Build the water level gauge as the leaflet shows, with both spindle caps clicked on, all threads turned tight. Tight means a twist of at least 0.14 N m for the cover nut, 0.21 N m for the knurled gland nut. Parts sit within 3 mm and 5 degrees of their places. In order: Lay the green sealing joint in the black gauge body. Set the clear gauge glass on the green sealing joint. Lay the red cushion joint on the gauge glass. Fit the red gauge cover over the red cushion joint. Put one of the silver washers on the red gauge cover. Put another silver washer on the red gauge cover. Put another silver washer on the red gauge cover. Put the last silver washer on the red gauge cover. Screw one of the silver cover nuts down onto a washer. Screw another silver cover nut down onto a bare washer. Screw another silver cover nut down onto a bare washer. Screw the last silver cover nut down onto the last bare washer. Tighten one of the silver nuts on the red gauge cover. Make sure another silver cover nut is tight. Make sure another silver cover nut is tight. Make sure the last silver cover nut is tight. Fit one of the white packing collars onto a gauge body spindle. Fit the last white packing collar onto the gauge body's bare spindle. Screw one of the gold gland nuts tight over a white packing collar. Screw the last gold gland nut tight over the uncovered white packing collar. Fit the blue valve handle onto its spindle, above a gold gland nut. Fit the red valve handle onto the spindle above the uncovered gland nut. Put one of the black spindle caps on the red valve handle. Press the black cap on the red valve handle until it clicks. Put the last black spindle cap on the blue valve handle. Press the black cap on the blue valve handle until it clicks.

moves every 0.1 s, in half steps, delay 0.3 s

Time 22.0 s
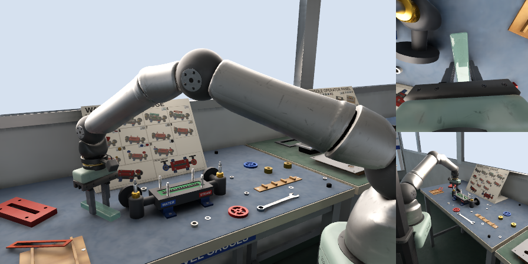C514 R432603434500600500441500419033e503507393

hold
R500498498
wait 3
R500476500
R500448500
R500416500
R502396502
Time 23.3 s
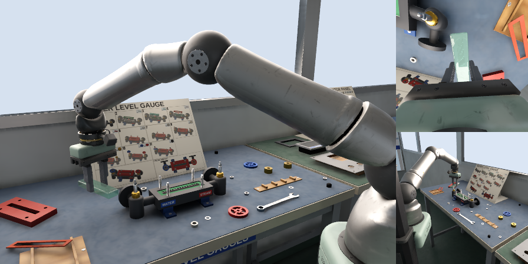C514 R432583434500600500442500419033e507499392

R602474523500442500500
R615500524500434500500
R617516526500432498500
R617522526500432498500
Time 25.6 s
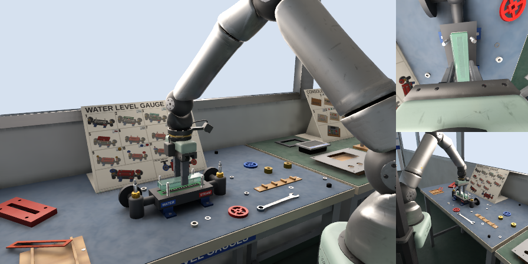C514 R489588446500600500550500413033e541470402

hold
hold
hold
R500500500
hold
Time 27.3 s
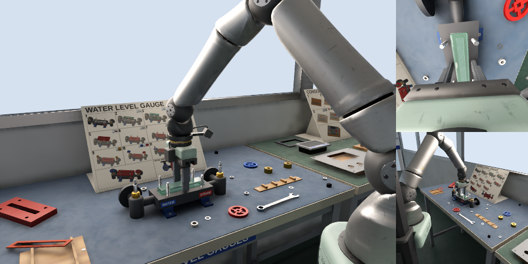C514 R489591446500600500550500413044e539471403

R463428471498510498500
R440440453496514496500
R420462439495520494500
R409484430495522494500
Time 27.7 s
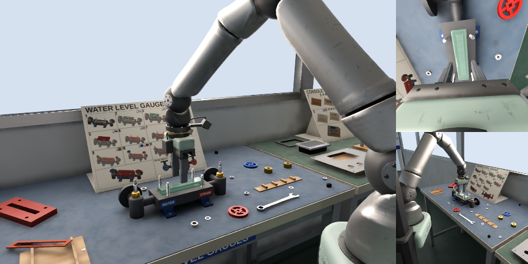C514 R487582445500600500548500412044e541468399

R409496428495522494500
R409502428495524494500e439534471
R407502428496524496500
R409502428496522496500
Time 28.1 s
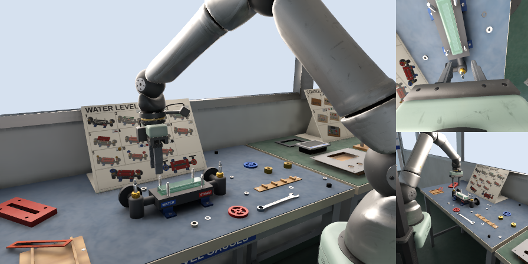C514 R471573432504600497535496406044e535469393

R409502430494522497500
R407504428494524497500
R407504428494524497500
R409512430494524497500
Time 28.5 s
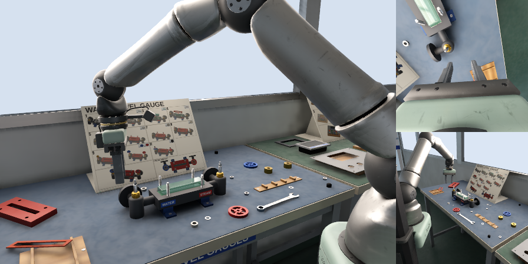C514 R450573416507600493518492402044e522478387

R416522435494522499500
R435538450496516498500
R459548468498510500500
R480546484
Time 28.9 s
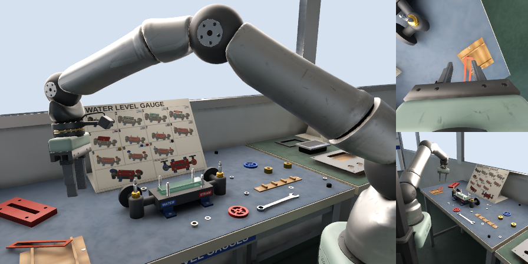C514 R430574401508599487499487401044e508492383

R494534497498502500500
R500520500
hold
hold
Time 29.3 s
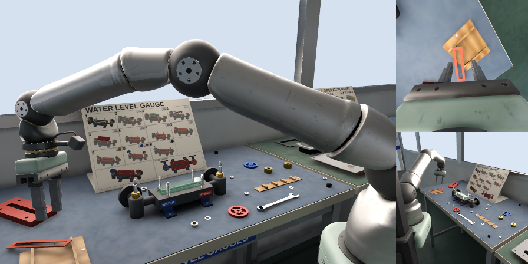C514 R420584392508598484490485402044e501505380

R500500502
hold
hold
hold
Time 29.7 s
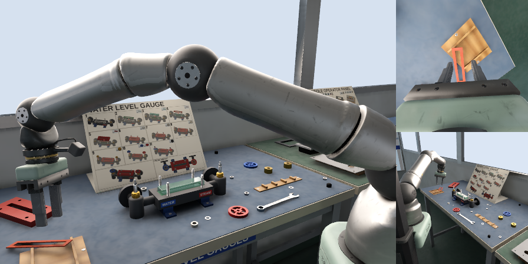C514 R420586392508598483490484402044e500506381

R498520502498500500500
R498542502496500500500
R498558504496500500500
R498558502496500502500
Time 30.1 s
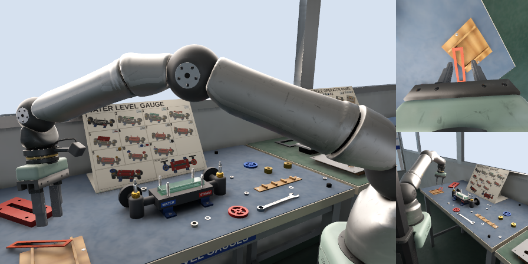C514 R419587393508598483490484402044e500506381

R498548500
R500530500
R500514500
hold
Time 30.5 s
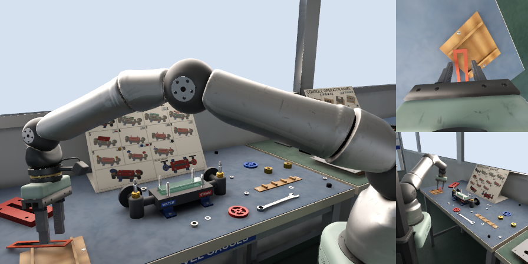C514 R419599393507598480490481402044e498512383

hold
R500498500500502500480
hold
hold
hold
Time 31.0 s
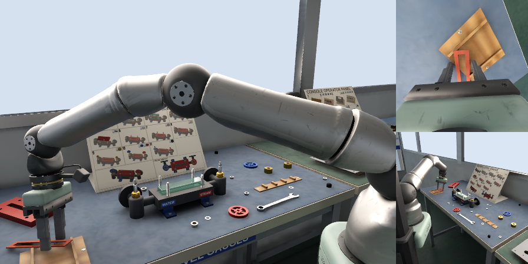C514 R419602393507598480490481402044e498514383

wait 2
R500478500
R502452500
R507424505500498500500
R515406513502496500500
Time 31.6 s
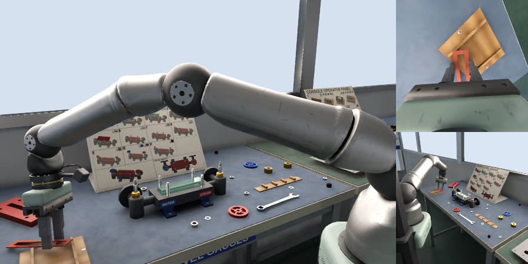C514 R419601393507598480489481403033e498514383

R537404527502490500500
R560416543504486500500
R578444559506482501500
R590470568506478503500
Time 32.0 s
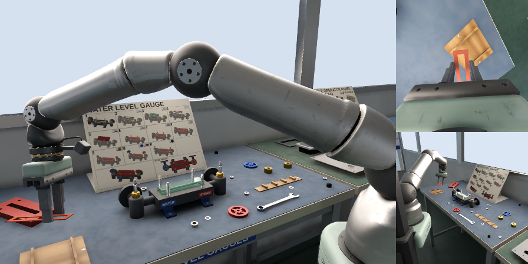C514 R422583395507598481492482402033e501505383

R597488572506478503500
R597494572506478503500
R595496572506478503500
R595498572506478503500
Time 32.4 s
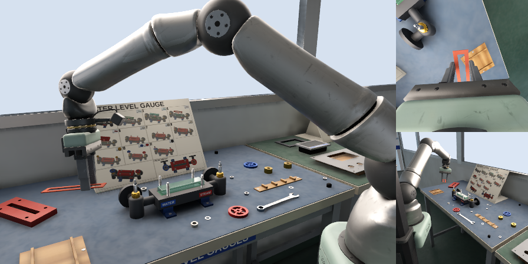C514 R440573409507599486506486401033e514486386

R595498574508478503500
R595496572506478503500
R595496572506478503500
R595500570507478505500
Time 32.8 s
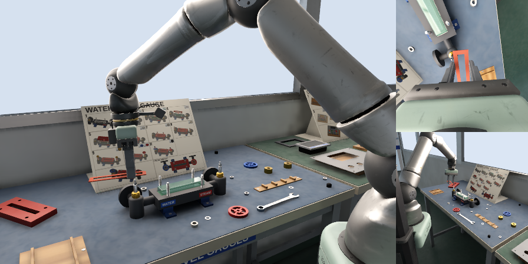C514 R461572425506600492524491403033e527474390

R595506570505478506500
R588516566504480504500
R567532552504484504500
R543544532502490504500
